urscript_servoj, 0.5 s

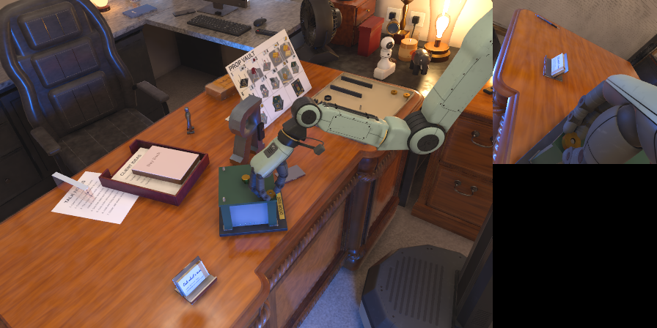R joints -25 16 97 13 -78 -19, 583 306 152, 0 1 -100, 69 72 0, 18, tips 15 36 148, 31 72 149, 9 75 150, -13 51 67. Torso joints 727. Base. Camera 243 1076 983, 36 -67 -65, -91 -41 -8
servoj([-0.4387, 0.2815, 1.6933, 0.2266, -1.3675, -0.3380])
rq_move(216)
set_thumb([0.015, 0.036, 0.148])
set_index([0.031, 0.072, 0.149])
set_middle([0.009, 0.075, 0.150])
set_ring([-0.013, 0.051, 0.067])
set_torso([0.727])
set_base([0.000, 0.000, 0.0000])

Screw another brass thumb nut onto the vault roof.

servoj([-0.4679, 0.2658, 1.7165, 0.1304, -1.3482, -0.1964])
rq_move(252)
set_thumb([0.027, 0.066, 0.138])
set_index([0.029, 0.060, 0.145])
set_middle([0.008, 0.060, 0.144])
set_ring([-0.013, 0.052, 0.067])
set_base([0.000, 0.000, -0.0001])
